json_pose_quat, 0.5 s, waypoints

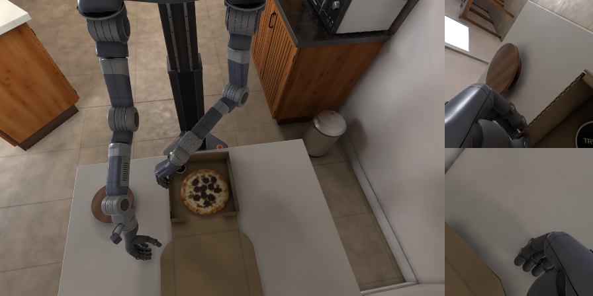R 671 -196 861, 35 74 -57, 39 -67 -63, 52, tips 15 14 124, 21 80 125, 4 80 125, -12 81 122, -28 83 109. L 410 -126 881, 31 -1 -95, 1 100 0, 0, tips 15 -38 124, 22 -51 125, 4 -51 125, -12 -50 122, -28 -49 110. Base. Camera 817 10 1829, -49 11 -87, 15 99 3
{"right": {"position": [0.671, -0.196, 0.861], "rotation": [0.390, -0.879, -0.111, -0.250], "gripper": 0.052, "thumb": [0.015, 0.014, 0.124], "index": [0.021, 0.080, 0.125], "middle": [0.004, 0.080, 0.125], "ring": [-0.012, 0.081, 0.122], "little": [-0.028, 0.083, 0.109]}, "left": {"position": [0.410, -0.126, 0.881], "rotation": [0.157, 0.003, 0.988, -0.003], "gripper": 0.000, "thumb": [0.015, -0.038, 0.124], "index": [0.022, -0.051, 0.125], "middle": [0.004, -0.051, 0.125], "ring": [-0.012, -0.050, 0.122], "little": [-0.028, -0.049, 0.110]}, "base": [0.000, 0.000, 0.000]}

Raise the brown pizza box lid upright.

{"right": {"position": [0.671, -0.196, 0.860], "little": [-0.028, 0.082, 0.109]}, "left": {"position": [0.410, -0.123, 0.890], "rotation": [0.157, -0.002, 0.987, -0.021], "thumb": [0.016, -0.051, 0.119], "index": [0.021, -0.045, 0.122], "middle": [0.004, -0.048, 0.124], "ring": [-0.012, -0.048, 0.121]}}
